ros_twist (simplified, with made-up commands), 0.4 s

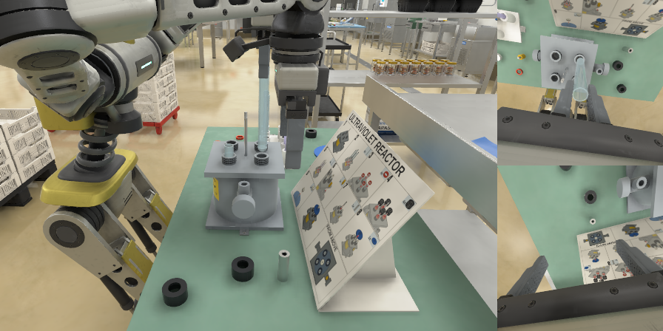R 420 -309 332, 0 0 -100, 0 100 0, 110. L 384 -45 387, 0 0 -100, -8 -100 0, 22. Base. Camera 370 -763 523, -2 89 -45, 100 3 1

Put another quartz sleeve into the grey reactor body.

right_twist: {linear: {x: 0.000, y: 0.000, z: 0.000}, angular: {x: 0.00, y: 0.00, z: 0.00}}
right_gripper: {position: 0.110}
left_twist: {linear: {x: -0.005, y: 0.007, z: -0.067}, angular: {x: 0.00, y: 0.00, z: 0.00}}
left_gripper: {position: 0.001}
cmd_vel: {linear: {x: 0.000, y: 0.000}, angular: {z: 0.000}}
